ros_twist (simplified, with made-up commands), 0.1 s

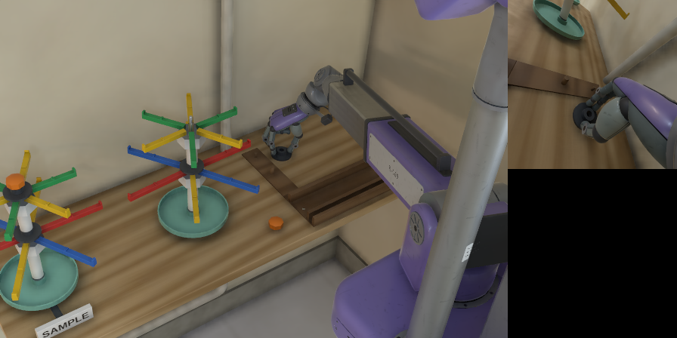R 739 -140 20, -1 1 -100, 50 86 0, 30, tips 15 25 122, 24 70 123, 7 70 123, -9 31 79, -18 32 70. Base. Camera -457 808 1297, 61 -44 -66, -56 -83 3

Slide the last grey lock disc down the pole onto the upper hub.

twist: {linear: {x: 0.001, y: -0.002, z: 0.007}, angular: {x: 0.00, y: 0.00, z: 0.00}}
gripper: {position: 0.030}
thumb: {thumb_x: 0.000, thumb_y: 0.000, thumb_z: 0.000}
index: {index_x: 0.000, index_y: 0.000, index_z: 0.000}
middle: {middle_x: 0.000, middle_y: -0.012, middle_z: -0.005}
ring: {ring_x: 0.000, ring_y: 0.000, ring_z: 0.000}
little: {little_x: 0.000, little_y: 0.000, little_z: 0.000}
cmd_vel: {linear: {x: 0.000, y: 0.000}, angular: {z: 0.00}}
